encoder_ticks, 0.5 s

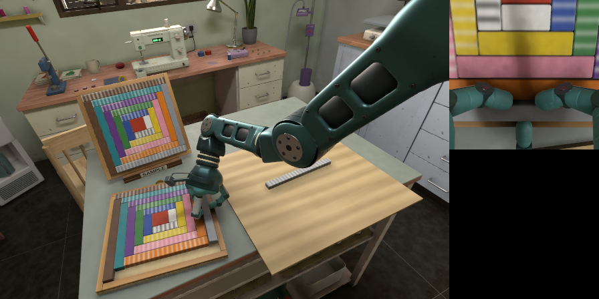R joints -2 27 51 42 -98 53, 490 111 24, 7 16 -98, 57 -82 -9, 29, tips 0 -22 136, 19 11 135, -21 12 137. Torso joints 789. Base. Camera 73 330 583, 64 -48 -60, -64 -76 -7
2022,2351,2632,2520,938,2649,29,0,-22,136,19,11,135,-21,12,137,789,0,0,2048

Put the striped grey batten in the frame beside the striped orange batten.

2022,2350,2634,2520,938,2650,39,0,-27,137,24,14,136,-24,13,137,789,0,0,2048
